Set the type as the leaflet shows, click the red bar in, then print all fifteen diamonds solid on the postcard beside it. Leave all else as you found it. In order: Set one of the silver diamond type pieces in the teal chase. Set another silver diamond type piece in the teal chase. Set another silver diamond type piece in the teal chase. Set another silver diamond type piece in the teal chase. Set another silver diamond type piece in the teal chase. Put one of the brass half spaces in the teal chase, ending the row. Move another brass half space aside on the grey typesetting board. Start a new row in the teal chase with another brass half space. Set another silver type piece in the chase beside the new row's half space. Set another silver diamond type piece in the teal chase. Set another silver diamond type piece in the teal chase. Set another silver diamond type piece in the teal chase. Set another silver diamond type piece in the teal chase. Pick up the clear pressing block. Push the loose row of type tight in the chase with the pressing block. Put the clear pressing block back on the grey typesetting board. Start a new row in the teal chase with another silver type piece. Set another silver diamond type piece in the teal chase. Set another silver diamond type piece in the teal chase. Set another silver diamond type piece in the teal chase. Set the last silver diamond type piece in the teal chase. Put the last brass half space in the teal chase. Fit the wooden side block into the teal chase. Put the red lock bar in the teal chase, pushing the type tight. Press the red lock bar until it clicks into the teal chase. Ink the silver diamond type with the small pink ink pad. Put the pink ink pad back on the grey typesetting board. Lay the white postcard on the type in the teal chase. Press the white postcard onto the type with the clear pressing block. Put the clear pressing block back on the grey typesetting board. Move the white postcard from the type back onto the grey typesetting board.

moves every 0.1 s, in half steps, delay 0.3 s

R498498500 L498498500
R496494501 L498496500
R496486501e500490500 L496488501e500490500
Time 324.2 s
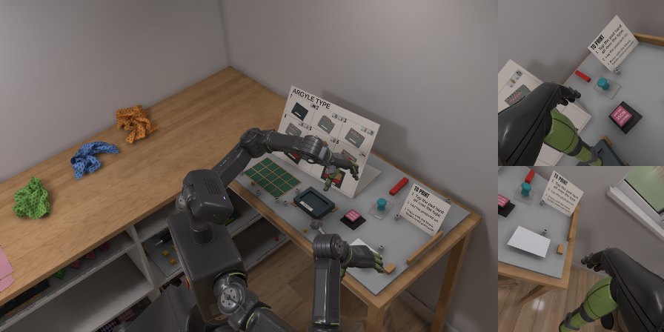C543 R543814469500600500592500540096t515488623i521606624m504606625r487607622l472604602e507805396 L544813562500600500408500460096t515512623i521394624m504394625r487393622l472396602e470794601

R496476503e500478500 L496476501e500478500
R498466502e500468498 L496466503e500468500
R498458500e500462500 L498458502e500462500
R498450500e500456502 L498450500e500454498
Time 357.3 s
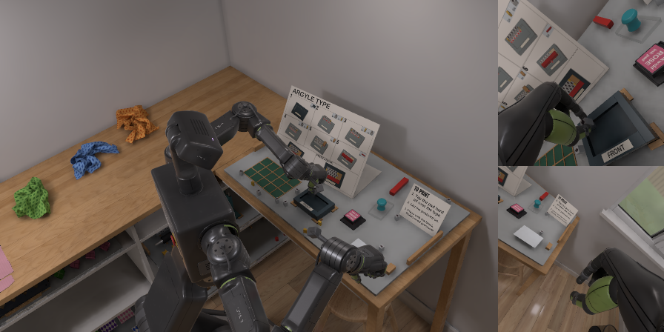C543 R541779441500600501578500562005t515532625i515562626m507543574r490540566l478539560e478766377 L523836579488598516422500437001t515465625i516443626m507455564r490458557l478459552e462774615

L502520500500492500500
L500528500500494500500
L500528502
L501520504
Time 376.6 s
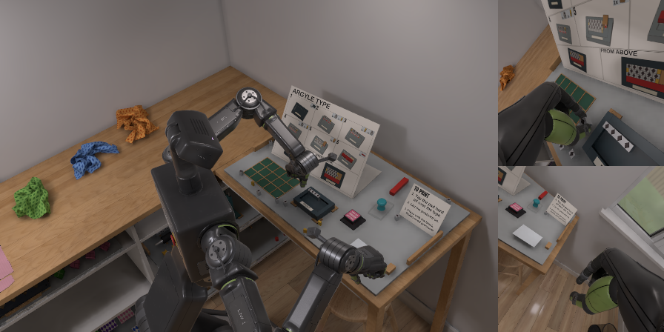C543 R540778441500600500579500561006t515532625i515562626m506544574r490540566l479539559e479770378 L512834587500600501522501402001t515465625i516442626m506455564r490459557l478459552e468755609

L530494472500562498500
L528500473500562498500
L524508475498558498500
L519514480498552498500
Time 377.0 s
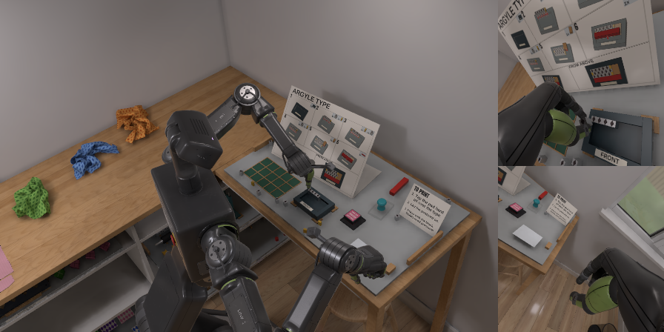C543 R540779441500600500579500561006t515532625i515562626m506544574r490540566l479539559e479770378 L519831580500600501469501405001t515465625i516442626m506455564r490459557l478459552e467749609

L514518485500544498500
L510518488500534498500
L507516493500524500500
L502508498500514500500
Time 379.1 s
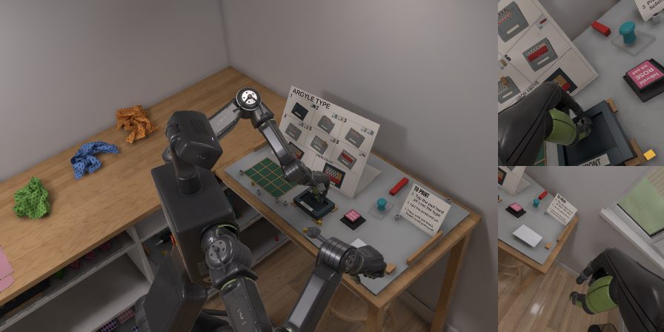C543 R540778441500600500579500561006t515532625i515562626m506544574r490540566l479539559e479770378 L528843575501600500425501434001t515465625i516442626m506455564r490458557l478459552e467756610

Lt500503500i499497500
L496498501
Li500498500
hold
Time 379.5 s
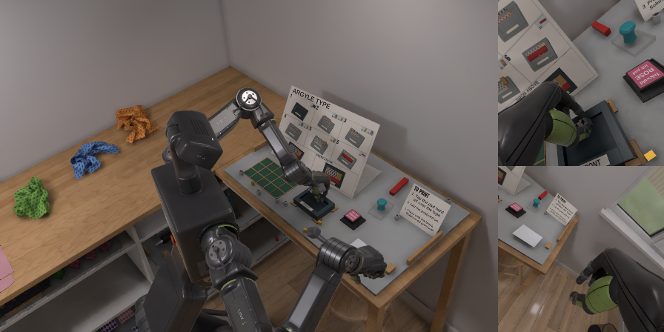C543 R540778441500600500579500561006t515532625i515562626m506544574r490540566l479539559e479770378 L528844575501600500425501434004t515467625i516441626m506455564r490459557l478459552e467756610

Lm500500501r500500501l500500501
Lm500500502r500500502l500500503
Lm500503505r500501506l500501503
Li500501500m500502505l500501503
Li500501500
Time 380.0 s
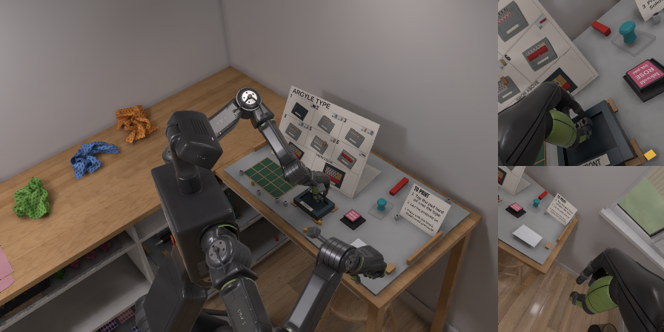C543 R540778441500600500579500561006t515532625i515562626m506544574r490540566l479539559e479770378 L528844575501600500425501434007t515469625i516438626m506455565r490459558l478459553e467756610

L498494500m500500502l500500502
L496478499500502500500m500500502
L493462493500508500500t500504500i499496500m500500502r500500501
L484464479500524500500m500500502r500500502l501500501e487466504
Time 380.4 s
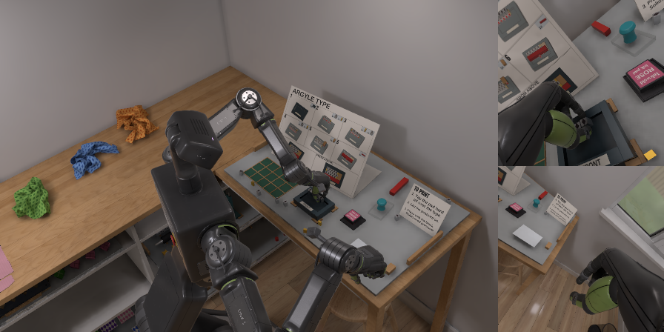C543 R540778441500600500579500561006t515532625i515562626m506544574r490540566l479539559e479770378 L528844575501600500425501434006t515469625i516438626m506457570r490460563l478460556e467756610

L475476462500542500500t500503500m500500502
L467486451500554500500l500500501
L464492446500560500500m500499502r500500501l500501501
L461498442498562500500
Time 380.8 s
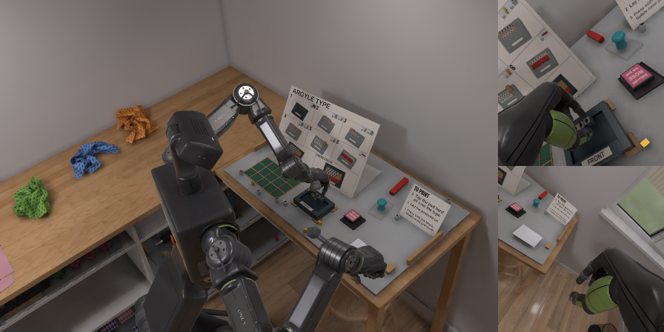C543 R540779441500600500579500561006t515532625i515562626m506544574r490540566l479539559e479770378 L525837570501600500415501448011t515472625i515435626m507457572r490460565l479460558e464750612

L461504440498562500500e486508515
L463508442500562500500l501500501e489520516
L466510445500558500500e491526516
L469512455498550500500e492528512
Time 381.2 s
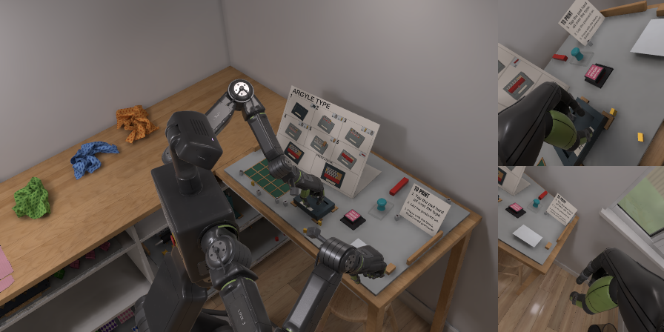C543 R540778441500600500579500561006t515532625i515562626m506544574r490540566l479539559e480770378 L518837557500600500400500490012t515472625i515434626m507456574r490460566l478461559e461750614

L475512462498542500500e497520507
L480512471498534500500e499520504
L486510478498526498500e497520507
L490506490e497518505
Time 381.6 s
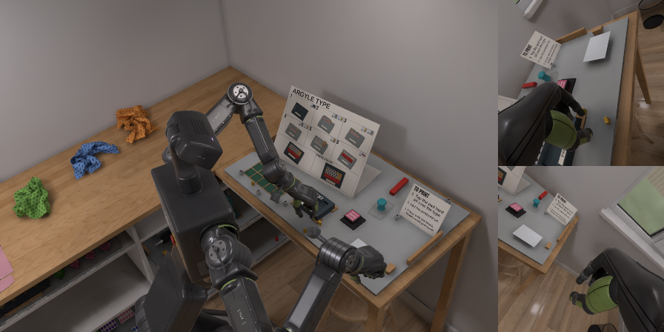C543 R540779441500600500579500561006t515532625i515562626m506544574r490540566l479539559e479770378 L511840547500600500404500528012t515472625i515434626m507456574r490460566l479461559e459755616

L496500499500504500500e498508502
Le500502500
hold
L498500500
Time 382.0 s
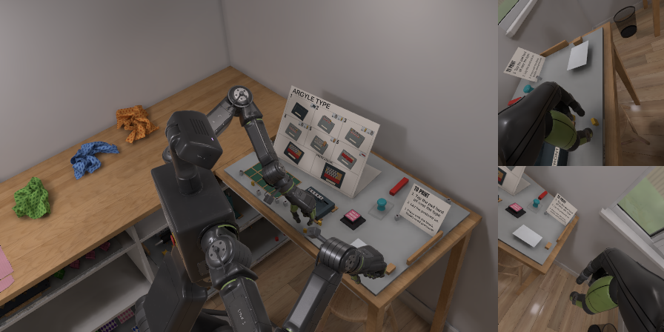C543 R540779441500600500579500561006t515532625i515562626m506544574r490540566l479539559e479770378 L510841544500600500408500540012t515472625i515434626m507456574r490460566l479461559e459758617

L501508494500494500500
L502518487500490500500
L501522492500490500500
L500522498500492498500
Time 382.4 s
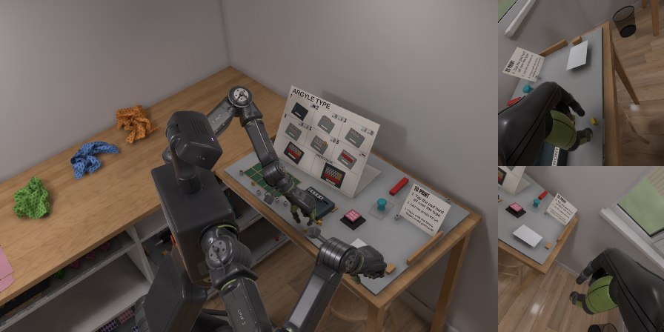C543 R540778441500600500579500561006t515532625i515562626m506544574r490540566l479539559e479770378 L510842544500600500408500539012t515472625i515434626m507456574r490460566l479461559e459758617

L498520500
R496498503 L496514501
L496508503
L498504500
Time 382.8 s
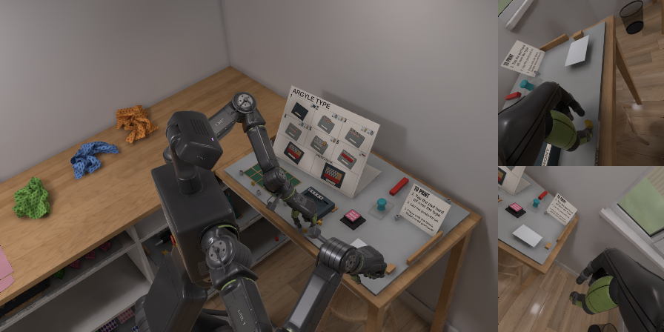C543 R540778441500600500579500561006t515532625i515562626m506544574r490540566l479539559e480770378 L511847542500600500406500533012t515472625i515434626m507456574r490460566l479461559e462765616

L498502500
hold
hold
Lt500494500i501507500
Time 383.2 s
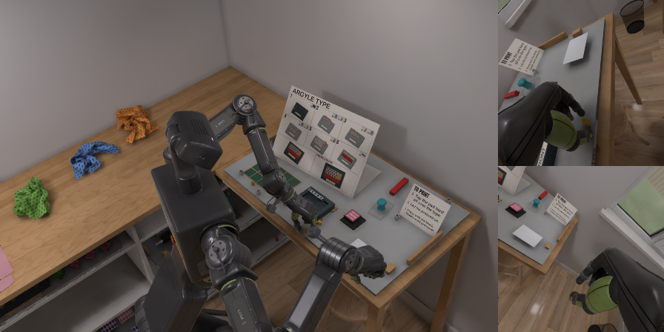C543 R540779441500600500579500561006t515532625i515562626m506544574r490540566l479539559e480770378 L510849542500600500406500533012t515472625i515434626m507456574r490460566l479461559e462767616

hold
Lt500494500i501507500
Lt500495500i501507500
Lt500495500i501507500
Lt500497499i500504498
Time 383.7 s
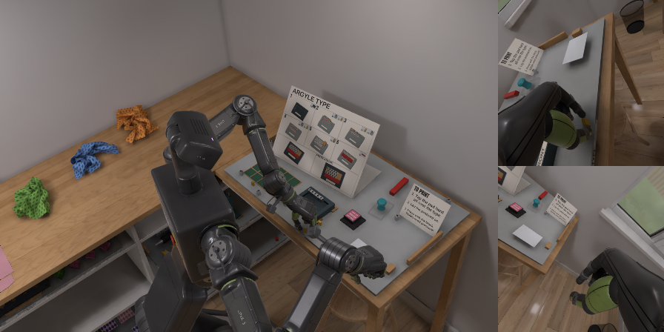C543 R540779441500600500579500561006t515532625i515562626m506544574r490540566l479539559e480770378 L510849542500600500406500533004t515467625i516440626m507456574r490460566l479461559e462767616

Lt501493497i501508496m500500498r500499498l500500498
Lt501492497i501508496m500500497r500500497
Lt501490497i501509497m500500497r500500497l500500497
Lm500500497r500500497
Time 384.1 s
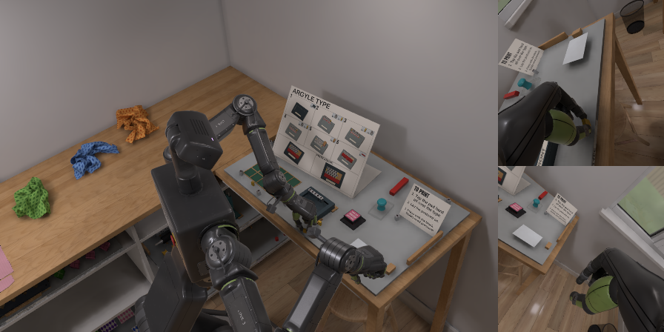C543 R540779441500600500579500561006t515532625i515562626m506544574r490540566l479539559e480770378 L510849542500600500406500533002t515466625i516443626m507456574r490460566l479461559e462767616

Lt501491498m500500497r500500497l501500498
Lm500500497r500500497l501499498
hold
L498494500m500500497r500499497l500500498
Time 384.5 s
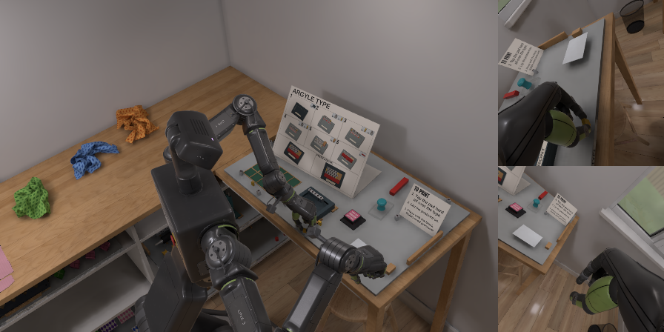C543 R540779441500600500579500561006t515532625i515562626m506544574r490540566l479539559e480770378 L510849542500600500406500533001t515465624i516443626m507456571r490460563l479460556e462767616

L498478502500498500500
L501460506500496500500m500500497l500499498
L509460519500480500500
L518468533500462500500r499499499l500499499
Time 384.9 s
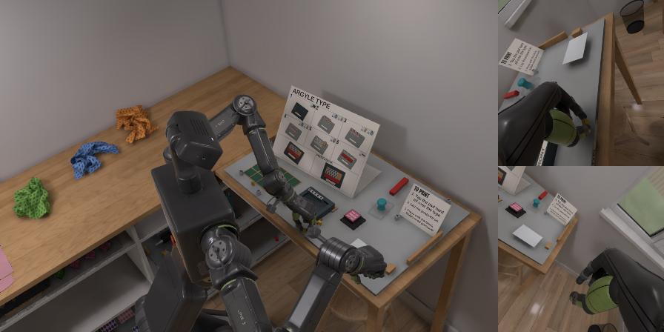C543 R540779441500600500579500561006t515532625i515562626m506544574r490540566l479539559e480770378 L510848542500600500406500533001t515465625i516443626m507456567r490459559l479460554e462765616

L527472548500452500500e498484500
L533472557500446500500e500486498
L535474559500442500500e502494498
L535478559500442500500e507494495
